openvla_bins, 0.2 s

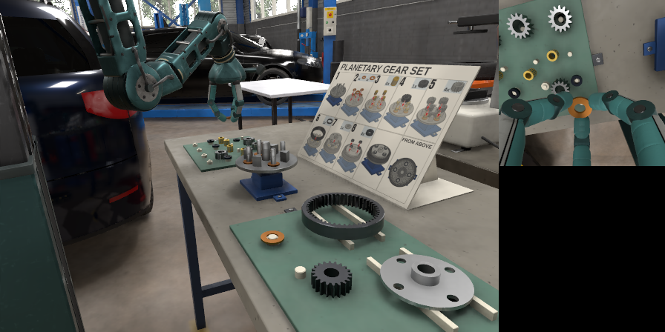R -53 -139 977, 5 94 34, -39 33 -86, 20, tips 0 -20 152, 15 9 152, -15 9 152. Base. Camera 318, -5 -94 -32

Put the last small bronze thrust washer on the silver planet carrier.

150 135 97 129 146 134 10 128 128 128 128 128 128 128 128 128 128 128 128
